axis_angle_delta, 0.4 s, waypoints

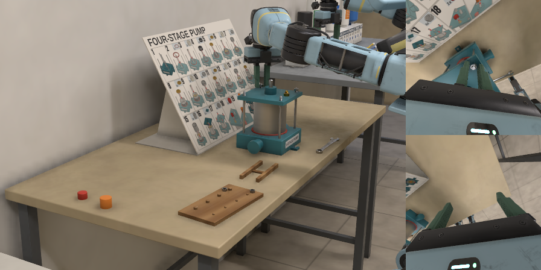R 554 -476 261, -1 0 -100, -35 -94 0, 101. L 607 15 187, 0 0 -100, -73 -68 0, 20. Base. Camera -203 1847 638, 47 -83 -30, -87 -49 0

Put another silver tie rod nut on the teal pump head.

left position: 0.0 0.1 1.2
base: 0.0 0.0 0.0
